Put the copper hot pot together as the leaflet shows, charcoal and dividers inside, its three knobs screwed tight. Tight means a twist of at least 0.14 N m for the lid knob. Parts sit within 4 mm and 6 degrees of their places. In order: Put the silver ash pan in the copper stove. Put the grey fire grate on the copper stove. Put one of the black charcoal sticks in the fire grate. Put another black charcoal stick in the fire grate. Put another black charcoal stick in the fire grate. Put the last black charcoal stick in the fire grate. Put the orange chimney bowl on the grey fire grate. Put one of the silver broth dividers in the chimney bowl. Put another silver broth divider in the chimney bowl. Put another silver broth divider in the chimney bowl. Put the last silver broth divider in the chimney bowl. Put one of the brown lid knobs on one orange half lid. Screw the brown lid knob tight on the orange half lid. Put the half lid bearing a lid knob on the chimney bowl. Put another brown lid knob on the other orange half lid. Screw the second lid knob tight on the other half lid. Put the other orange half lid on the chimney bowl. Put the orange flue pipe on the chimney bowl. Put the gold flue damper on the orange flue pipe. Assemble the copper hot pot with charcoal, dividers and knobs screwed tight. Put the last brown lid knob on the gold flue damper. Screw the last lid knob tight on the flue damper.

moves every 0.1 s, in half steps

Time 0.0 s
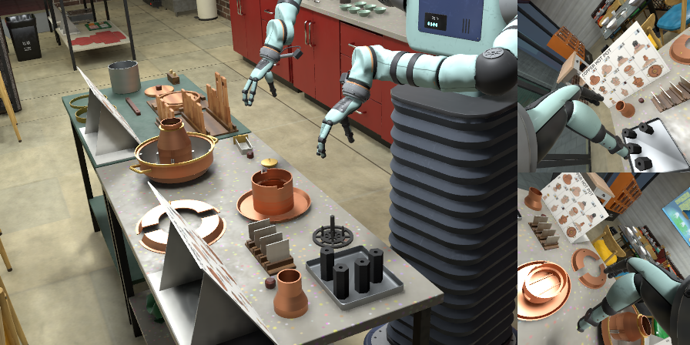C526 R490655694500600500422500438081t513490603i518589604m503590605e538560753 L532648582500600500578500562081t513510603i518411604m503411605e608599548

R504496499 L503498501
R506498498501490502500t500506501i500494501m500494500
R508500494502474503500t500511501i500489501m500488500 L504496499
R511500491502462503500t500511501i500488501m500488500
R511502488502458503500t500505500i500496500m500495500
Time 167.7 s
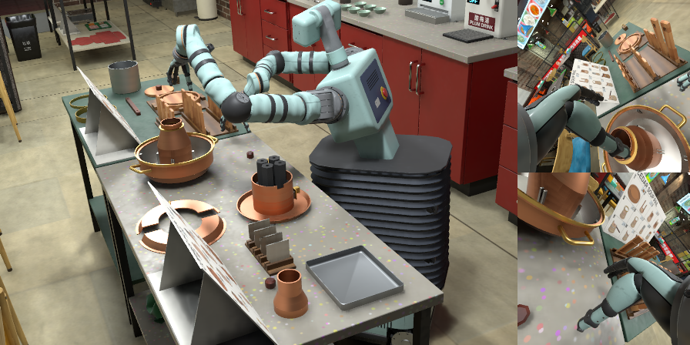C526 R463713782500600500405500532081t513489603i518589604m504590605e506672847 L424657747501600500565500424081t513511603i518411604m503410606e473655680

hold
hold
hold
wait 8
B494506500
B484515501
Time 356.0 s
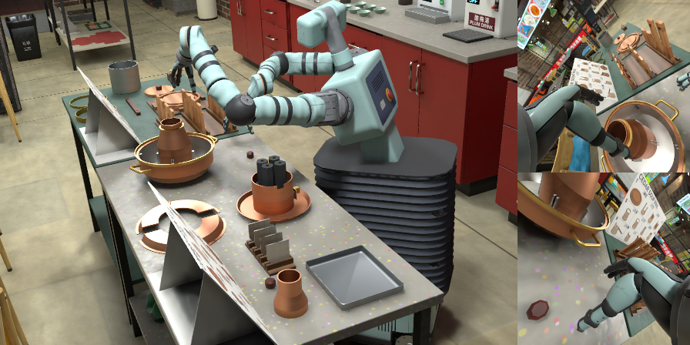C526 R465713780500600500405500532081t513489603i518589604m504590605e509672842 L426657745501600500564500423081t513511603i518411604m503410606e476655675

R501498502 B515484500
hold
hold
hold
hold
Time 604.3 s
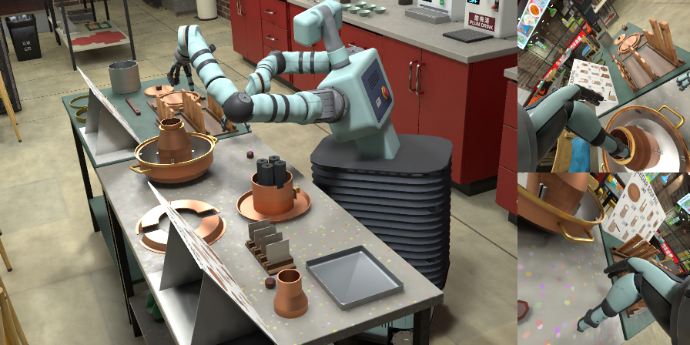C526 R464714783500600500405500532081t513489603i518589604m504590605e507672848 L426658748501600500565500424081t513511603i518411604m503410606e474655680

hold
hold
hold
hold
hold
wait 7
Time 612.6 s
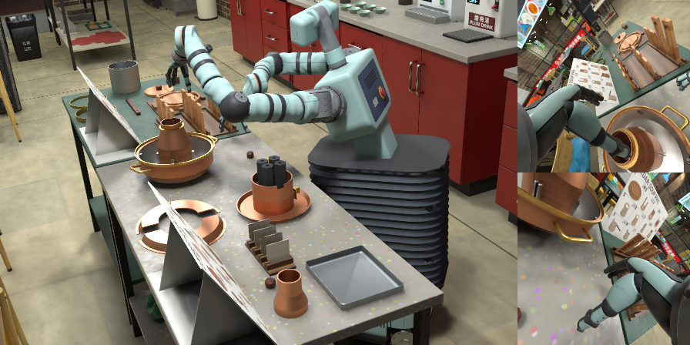C526 R462715784501600499405501532081t513489603i518589604m504590605e505672847 L423659749501600500565499424081t513511603i518411604m503410606e473655679

hold
hold
hold
hold
hold
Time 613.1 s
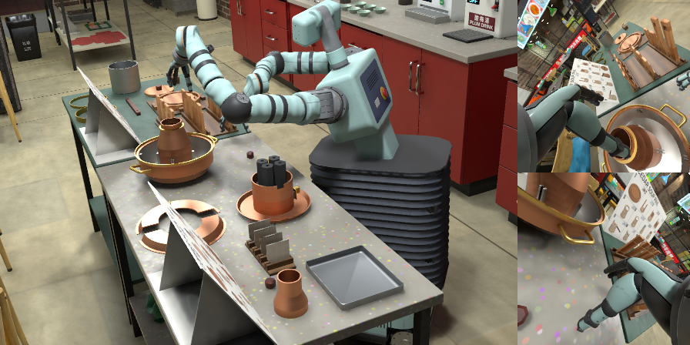C526 R463714783500600500405500532081t513489603i518589604m504590605e505672847 L424658748501600500565500424081t513511603i518411604m503410606e473655679

hold
hold
hold
hold
hold
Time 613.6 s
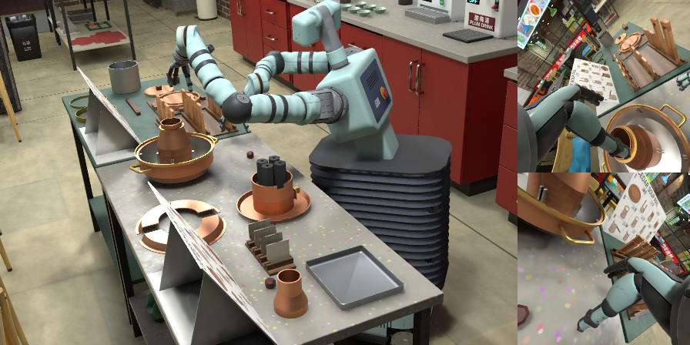C526 R463714782500600500405500532081t513489603i518589604m504590605e505672847 L424658747501600501565500424081t513511603i518411604m503410606e473655679

hold
hold
hold
hold
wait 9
B498501500
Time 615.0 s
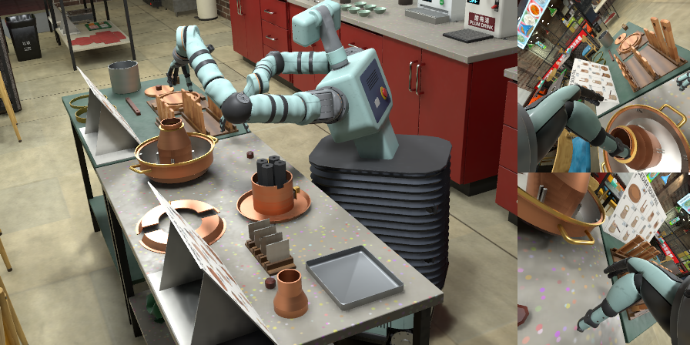C526 R463714782500600500405500532081t513489603i518589604m504590605e505672847 L424658747501600501565500424081t513511603i518411604m503410606e473655679

B491508500
B480516499
B473521498
B475520499
B485512500
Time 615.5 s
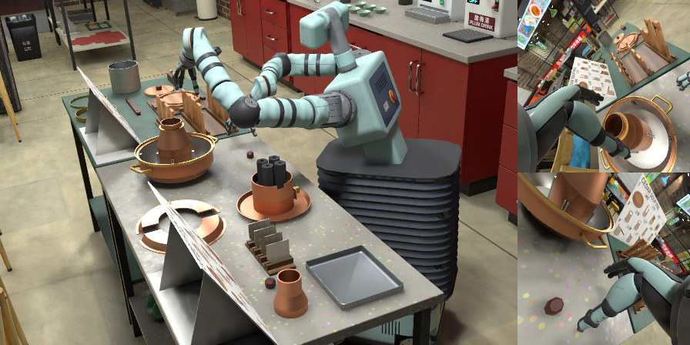C526 R470713770500600500405499532081t513489603i518589604m504590605e512672836 L432657735500600501564501423081t513511603i518411604m503410606e480655668

hold
hold
hold
hold
hold
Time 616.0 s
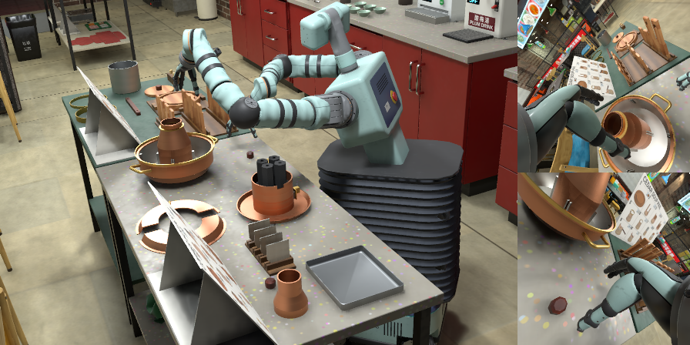C526 R470714771500600500405500532081t513489603i518589604m504590605e513672835 L431658736501600500564500423081t513511603i518411604m503410606e480655667

hold
hold
hold
hold
hold
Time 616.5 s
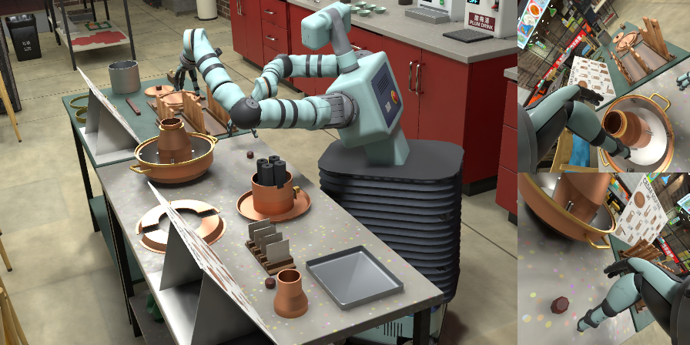C526 R470714770500600500405500532081t513489603i518589604m504590605e513672835 L431658735501600500564500423081t513511603i518411604m503410606e480655667

hold
hold
hold
B505495500
B515486501
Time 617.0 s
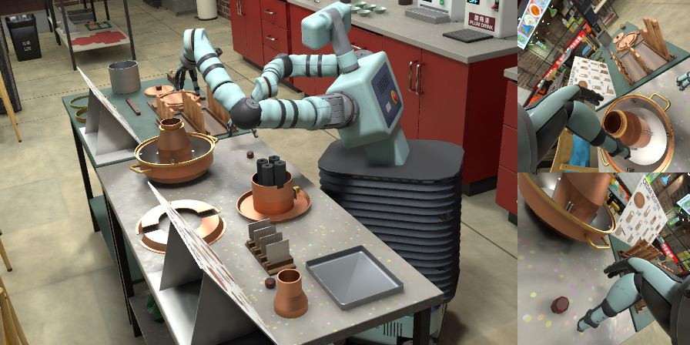C526 R470714770500600500405500532081t513489603i518589604m504590605e512672836 L431658735500600501564500423081t513511603i518411604m503410606e480655668

B524478502
B525476501
B518483501
B508493500
hold
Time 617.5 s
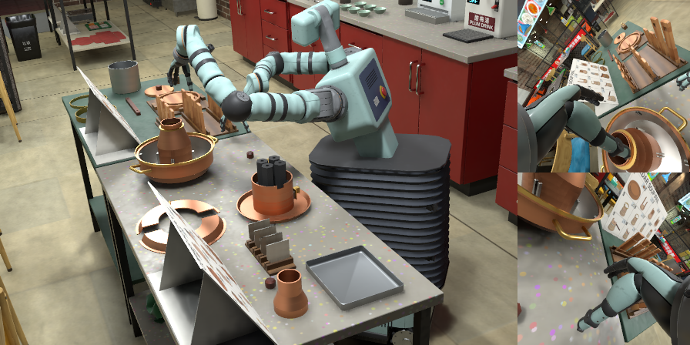C526 R463715785501600499405501532081t513489603i518589604m504590605e506672848 L424658750501600499565499424081t513511603i518411604m503410606e475655680

hold
hold
hold
hold
hold
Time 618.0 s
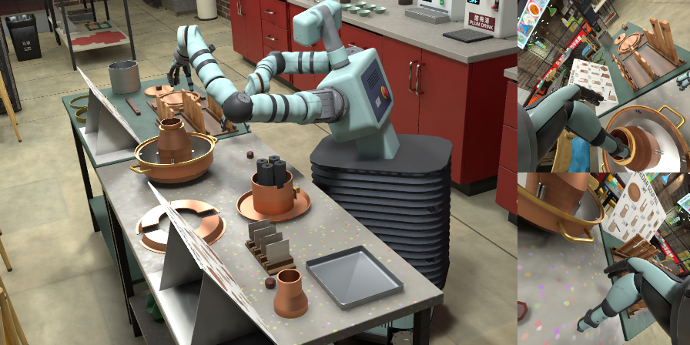C526 R464714783500600500405500532081t513489603i518589604m504590605e506672848 L425658748501600500565500424081t513511603i518411604m503410606e474655680

hold
hold
hold
hold
hold
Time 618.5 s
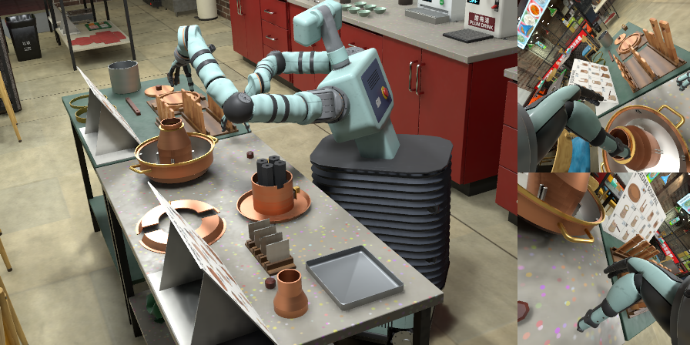C526 R464714783500600500405500532081t513489603i518589604m504590605e506672848 L425658748501600500565500424081t513511603i518411604m503410606e474655680

hold
hold
hold
hold
hold
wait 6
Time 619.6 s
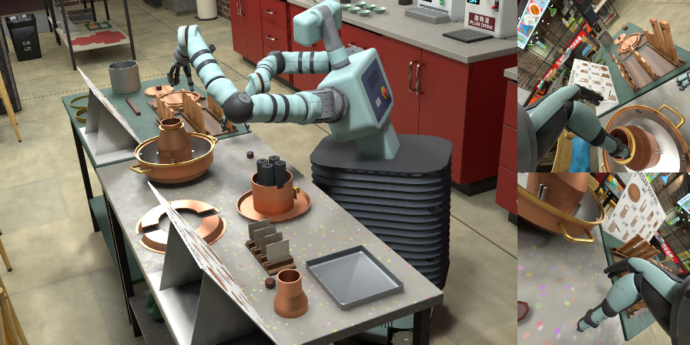C526 R464714783500600500405500532081t513489603i518589604m504590605e506672848 L425658748501600501565500424081t513511603i518411604m503410606e474655680

B496504500
B487513499
B478522499
B474525499
B478521499
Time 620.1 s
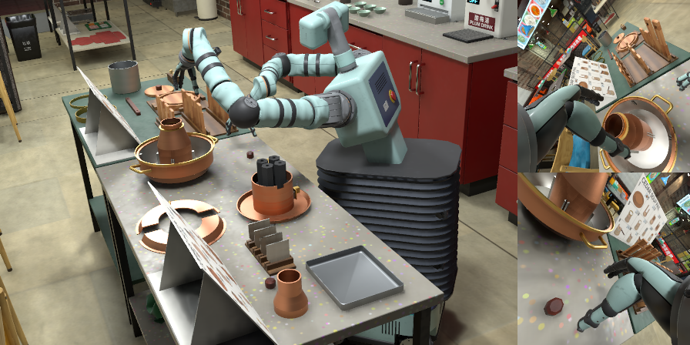C526 R469714772500600500405500532081t513489603i518589604m504590605e511672837 L430657737500600501564500424081t513511603i518411604m503410606e479655669

B488511499
hold
hold
hold
hold
